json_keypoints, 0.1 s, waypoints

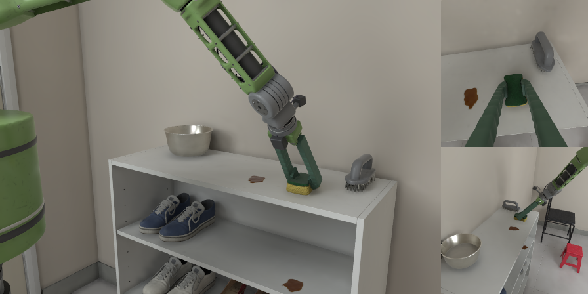R 182 -820 893, 46 -45 -77, -70 -71 0, 42. Camera -798 -425 1224, 96 -16 -23, -16 -99 0
{"arm": {"points": [127.6, -766.0, 984.7, 204.0, -798.5, 892.8, 160.7, -842.4, 893.0]}}

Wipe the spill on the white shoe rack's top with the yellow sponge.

{"arm": {"points": [127.6, -765.9, 983.7, 202.8, -799.7, 891.8, 161.6, -841.3, 892.0]}}
